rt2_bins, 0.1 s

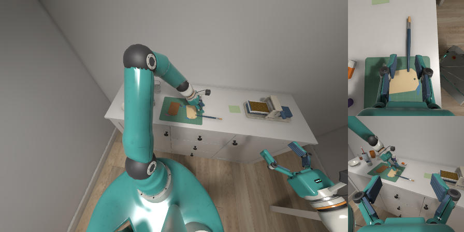R 452 -50 312, 39 91 -14, 92 -39 2, 96. L 516 308 96, 45 -39 -80, -74 -67 -9, 38. Camera 103 56 691, 33 44 -84, 80 -60 0

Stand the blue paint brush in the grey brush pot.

0 128 128 128 128 128 128 0 129 127 124 123 129 127 154
